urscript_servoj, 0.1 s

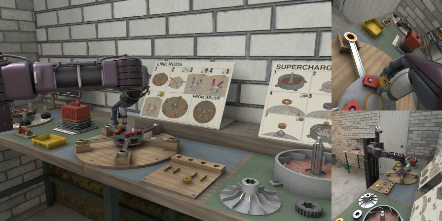R joints 93 32 -103 82 126 -57 -62, 509 -33 91, 0 -1 -100, -15 99 -1, 20, tips 12 21 104, 21 53 106, 5 54 106, -8 33 55, -18 32 50. Torso joints 634. Base. Camera -120 -917 384, 69 69 -22, 70 -71 -1
servoj([1.6147, 0.5554, -1.8026, 1.4304, 2.2070, -1.0018, -1.0812])
rq_move(193)
set_thumb([0.012, 0.021, 0.104])
set_index([0.021, 0.053, 0.106])
set_middle([0.005, 0.054, 0.106])
set_ring([-0.008, 0.033, 0.055])
set_little([-0.018, 0.032, 0.050])
set_torso([0.634])
set_base([0.000, 0.000, 0.0000])

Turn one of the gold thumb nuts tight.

servoj([1.7798, 0.6166, -2.0310, 1.6791, 1.9845, -0.6153, -0.4417])
rq_move(246)
set_thumb([0.015, 0.040, 0.099])
set_index([0.019, 0.042, 0.103])
set_middle([0.005, 0.045, 0.102])
set_ring([-0.008, 0.033, 0.052])
set_little([-0.017, 0.032, 0.048])
set_torso([0.632])
set_base([0.000, 0.000, -0.0002])
